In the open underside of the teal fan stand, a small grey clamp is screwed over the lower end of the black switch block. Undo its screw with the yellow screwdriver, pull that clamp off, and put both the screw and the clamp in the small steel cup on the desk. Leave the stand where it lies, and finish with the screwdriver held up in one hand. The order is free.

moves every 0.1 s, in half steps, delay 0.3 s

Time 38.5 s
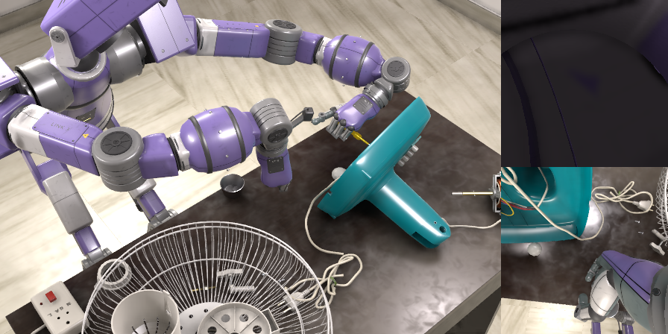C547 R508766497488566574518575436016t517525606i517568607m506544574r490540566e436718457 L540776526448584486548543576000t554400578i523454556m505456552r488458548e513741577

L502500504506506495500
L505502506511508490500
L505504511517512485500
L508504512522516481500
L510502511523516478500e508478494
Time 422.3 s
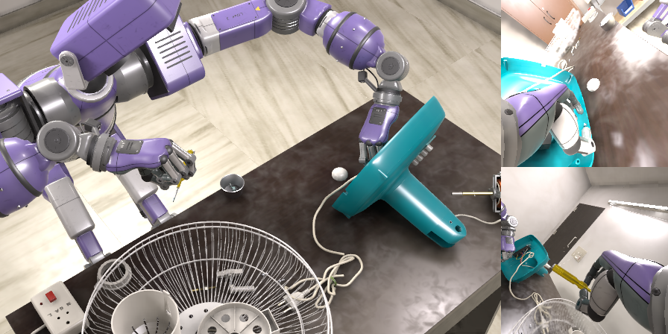C547 R467714438560578486579439496002t519534606i519556607m506545563r490543555e354715416 L568783516518598488554501584018t517476606i517430608m507456574r490460566e517719578

L500500500500500500500
Lt500497500i500503500
L502500499500496500500t501495500i501505500
L502500499499490498500i501505500
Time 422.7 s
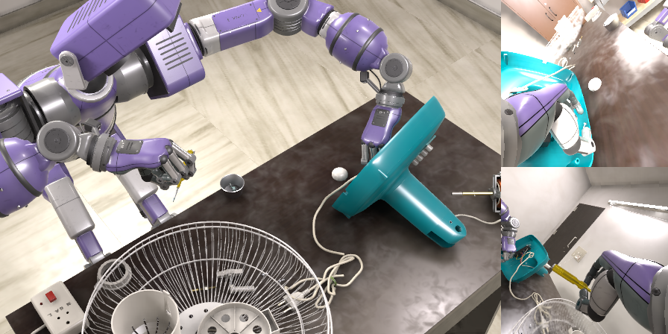C547 R467713438560578486579438496002t519534606i519556607m506545563r490543555e354715416 L569783515517598489553500585018t517476606i517430608m507456574r490460566e517719577

L502502499498482496500t500497500i501505500
L504502498500474496500
L505502497498470496500t500499500
L507502497498472496500t500502500
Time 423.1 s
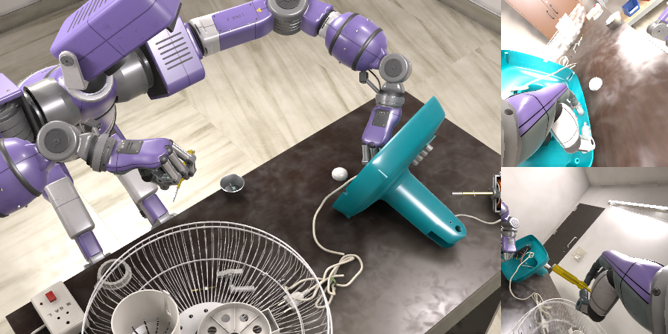C547 R467714438560578486579438496002t519534606i519556607m506545563r490543555e354715416 L569783515518598490549500587011t518472607i518435608m507456574r490460566e516719580

L505504497498480496500t500499499i500503498m500500499r500500499
L505504496499486498500t500499500i499500500m499500500r500500501
L505506496t500498499i500501499r499500500
L504506498t500499501i500498501m500500501r500500501
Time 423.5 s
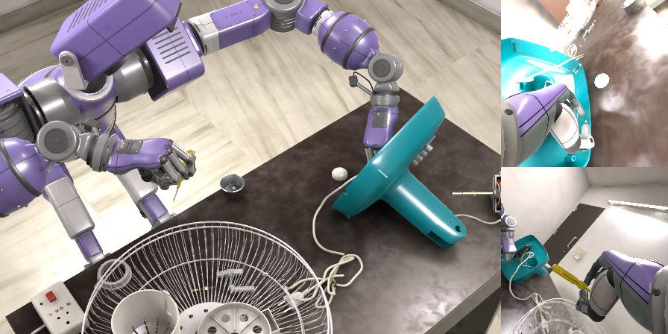C547 R467714438560578486579438496002t519534606i519556607m506545563r490543555e354715416 L570784515522597493530500595009t518471607i518437608m507456574r490460566e514721585

L504506498t500499500i500499500
hold
hold
hold
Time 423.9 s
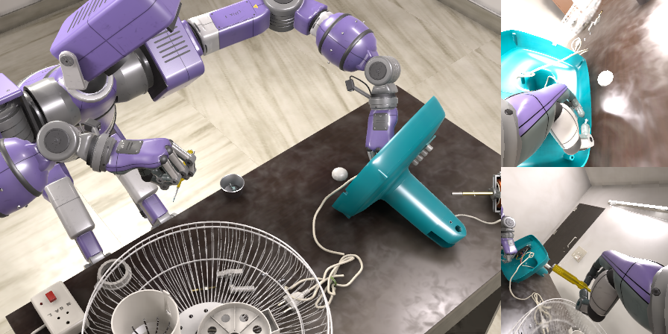C547 R467714438560578486579438496002t519534606i519556607m506545563r490543555e354715416 L571785514523597494526500596007t518469606i518438608m506456574r490460566e514721584

hold
L500502500
hold
L500502500
L500504500
hold
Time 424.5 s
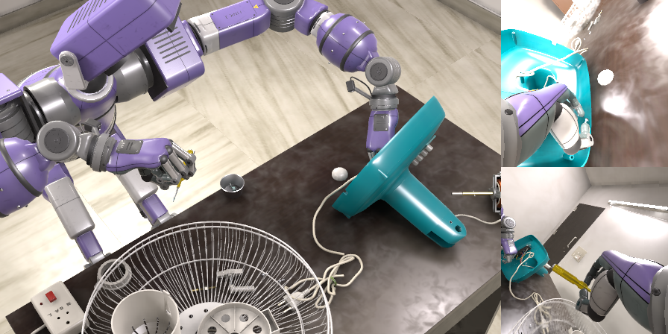C547 R467714438560578486579438496002t519534606i519556607m506545563r490543555e354715416 L571786514523597494526500596007t518469606i518437608m506456574r490460566e515721584

L500500500
Lt500501501
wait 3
Rt500508496i501493497
hold
hold
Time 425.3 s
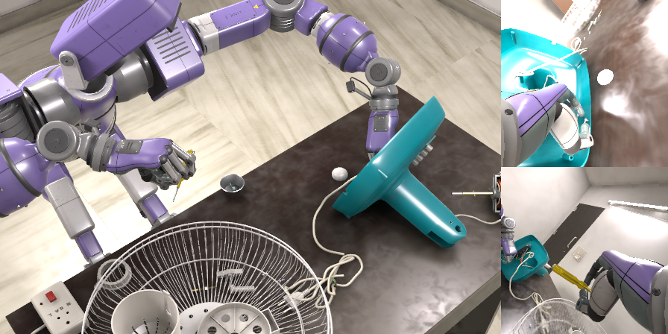C547 R467714438560578486579438496002t519534606i519556607m506545563r490543555e354715416 L571786514523597494526500596007t517469606i518437608m506456574r490460566e515721584

hold
L500502500
hold
hold
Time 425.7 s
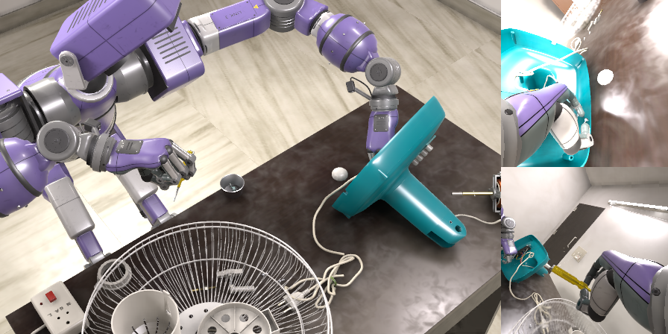C547 R467714438560578486579438496002t518534606i518557608m506545563r490543555e354715416 L571786514523597494526500596007t517469606i518437608m506456574r490460566e515721584

hold
Lt500501501
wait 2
Lt500496500i500505500
Lt500495500
hold
Li501505500
Li500505500
Lt500499500
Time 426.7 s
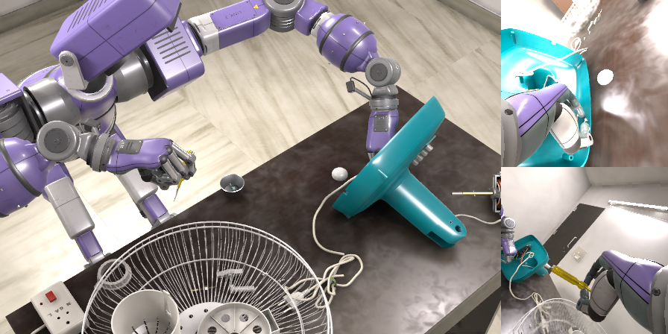C547 R467714438560578486579438496002t518534606i518557608m506545563r490543555e354715416 L571786514523597494526500596001t517465606i518441608m506456574r490460566e515721584

Lt500498500i500505500
Lt500497500
L500502500t500501500i500501499
Rt501507497i501492495 Lt501498499i501503498m500500499r500500499
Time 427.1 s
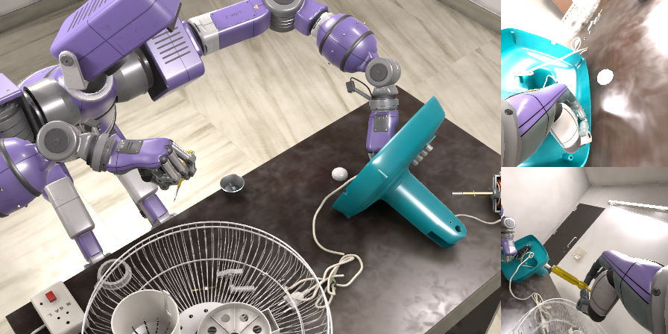C547 R467714438560578486579438496002t518534606i518557608m506545563r490543555e354715416 L571786514523597494526500596000t517463606i519446608m506456574r490460566e515721584

Lt501497498i501504498m500500497r500500497
hold
Lm500500497r500500497
Lm500500497r500500497
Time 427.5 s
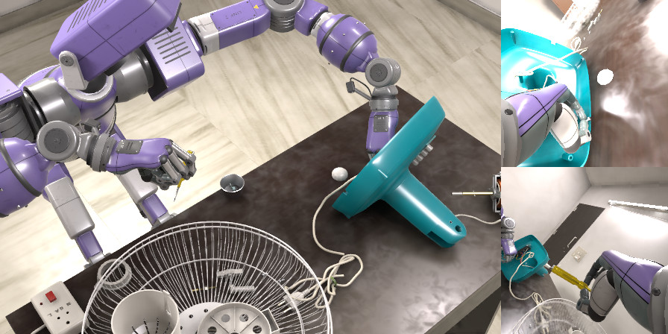C547 R467714438560578486579438496002t518534606i518557608m506545563r490543555e354715416 L571786514523597494526500596000t517462606i520448607m506456573r490460565e515721584

Lm500500497r500500497
Lm500500497r500500497
hold
Lm500500497r500499498
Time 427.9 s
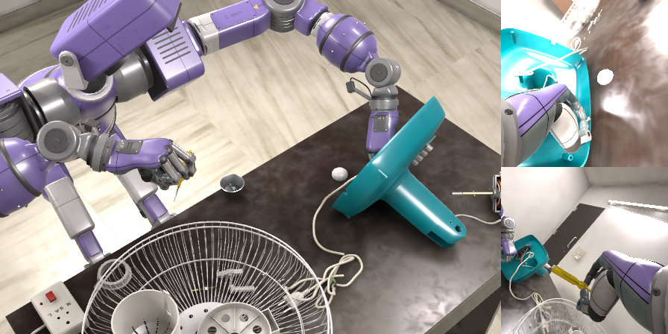C547 R467714438560578486579438496002t518534606i518557608m506545563r490543555e354715416 L571786514523597494526500596000t517462606i520449607m507456570r490460562e515721584

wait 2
Lm500499498r500499498
hold
L501498502499498498500
L501496502
L500494500
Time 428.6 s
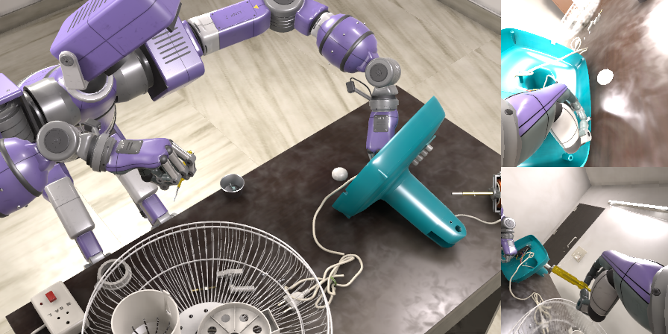C547 R467714438560578486579438496002t518534606i518557608m506545563r490543555e354715416 L571786514523597494526500596000t517462606i520449607m507455565r490458558e515721584

L499494498t500498499i500502499m500501501r500500501
L500494500m500501502r500500502
Lm500501503
Lr500500502
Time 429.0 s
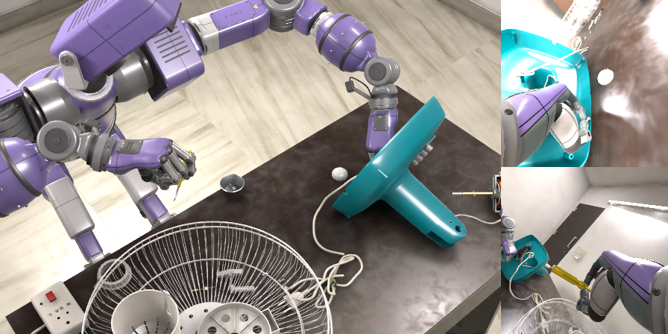C547 R467714438560578486579438496002t518534606i518557608m506545563r490543555e354715416 L571785514524597494526500597000t518462606i520449608m507455564r490458557e514721585

hold
hold
L498500501
L496498502
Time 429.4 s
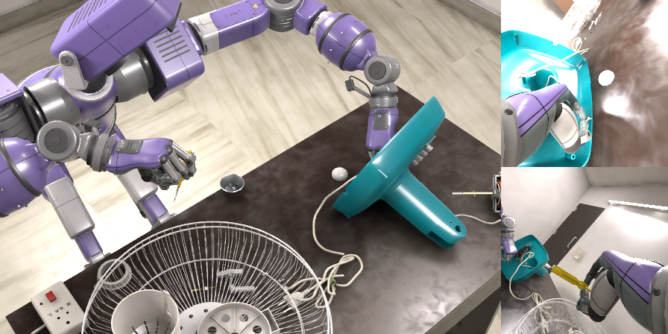C547 R467714438560578486579438496002t518534606i518557608m506545563r490543555e354715416 L571785514524597494526500597000t517462606i519449608m507456567r490458559e514721585

L494498505498500501500
L490496507
L487496510501502502500
L485494511
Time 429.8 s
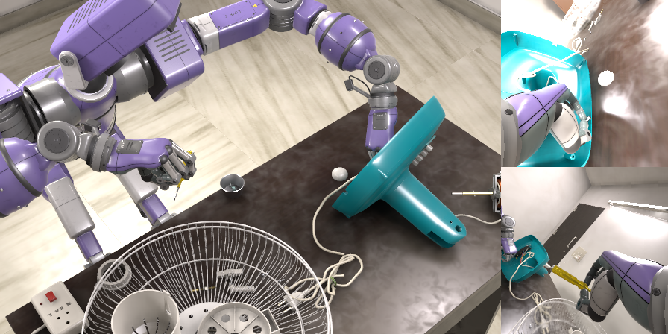C547 R467714438560578486579438496002t518534606i518557608m506545563r490543555e354715416 L570784515524597493525501597000t517462606i519449608m507456567r490458560e514722586

L479494512501504502500
L475492514499506503500
L471492513499510503500
L466492513501512502500
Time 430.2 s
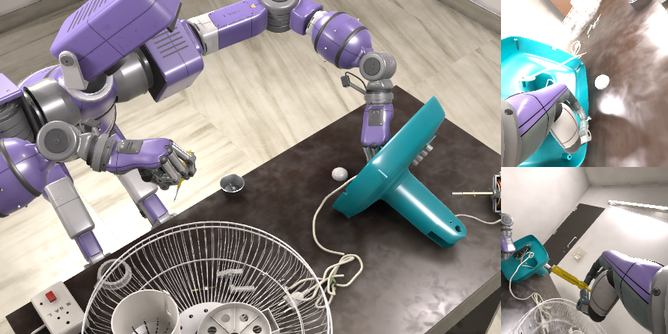C547 R467714438561578486579438496002t518534606i518557608m506545563r490543555e354715416 L567783517523597493527500596000t517462606i519449608m507456567r490458560e512726590

L461490511502514504500
L459490506503514505500
L456492500503516505500
L454494497500518504500
